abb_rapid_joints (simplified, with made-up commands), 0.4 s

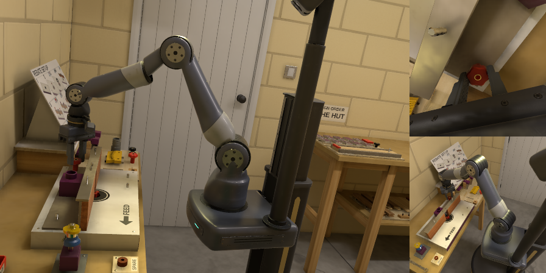R joints 20 42 74 0 64 29, 540 -171 89, 0 0 -100, 75 66 0, 35. Torso joints 485. Base. Camera 540 1042 542, -33 -91 -26, -94 30 15
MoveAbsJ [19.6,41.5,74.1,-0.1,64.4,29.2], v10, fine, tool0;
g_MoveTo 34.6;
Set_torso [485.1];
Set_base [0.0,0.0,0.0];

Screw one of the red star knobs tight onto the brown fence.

MoveAbsJ [19.8,41.6,74.1,-0.1,64.5,80.9], v10, fine, tool0;
g_MoveTo 26.0;
